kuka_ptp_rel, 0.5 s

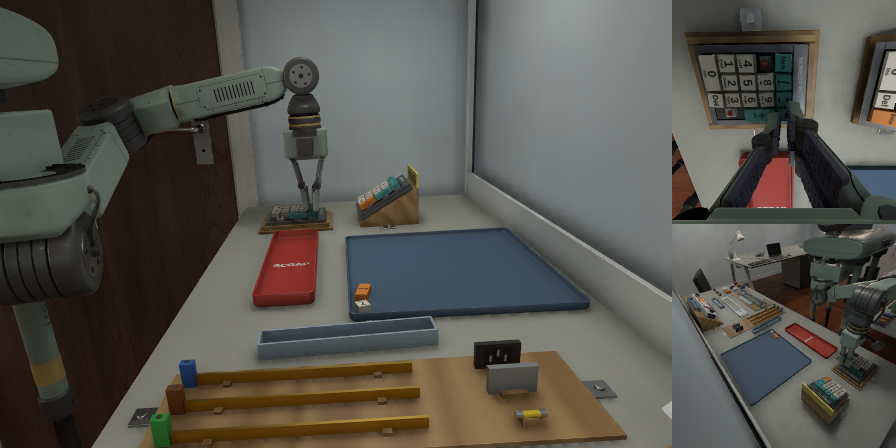R joints -99 110 78 95 68 99 -86, 564 366 57, 0 0 -100, 100 -8 0, 6. Torso joints 502. Base. Camera 561 -579 288, 5 96 -29, 100 -7 -6

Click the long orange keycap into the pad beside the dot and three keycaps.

PTP_REL {A1 2.44, A2 -1.56, A3 -4.86, A4 6.04, A5 -0.41, A6 2.53, A7 22.12}
GRIP(22.5)
